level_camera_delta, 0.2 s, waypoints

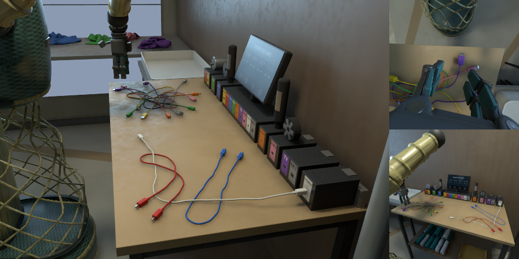R -307 433 1471, 0 100 0, 2 0 100, 56. Base. Camera 523, 1 43 90, 100 -2 0

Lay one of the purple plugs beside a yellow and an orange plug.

R495517515500479500500 B500500500
